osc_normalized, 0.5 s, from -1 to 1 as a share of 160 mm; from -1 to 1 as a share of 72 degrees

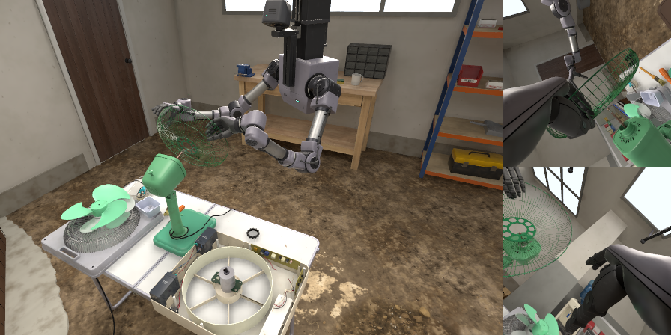R 722 -236 430, 70 52 -50, 26 46 85, 96, tips 15 -12 123, 26 105 124, 5 106 125, -16 106 122, -40 102 103. L 597 182 484, 92 -19 -35, 23 97 8, 0, tips 16 -38 124, 21 -53 124, 5 -53 124, -11 -51 121, -31 -60 109. Base. Camera 895 1256 1021, -35 -77 -53, -90 43 -3

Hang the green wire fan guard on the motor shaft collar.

[0.000, 0.000, 0.000, 0.000, 0.000, 0.000, -1.00, 0.000, 0.000, 0.000, 0.000, 0.000, 0.000, 0.000, 0.000, 0.000, 0.000, 0.000, 0.000, 0.000, 0.000, 0.000, 0.222, 0.176, -0.079, 0.003, -0.001, -0.007, 1.00, 0.000, 0.000, 0.000, 0.000, 0.000, 0.000, 0.000, 0.000, 0.000, 0.000, 0.000, 0.000, -0.004, -0.009, 0.002, -0.001, -0.002, 0.000]
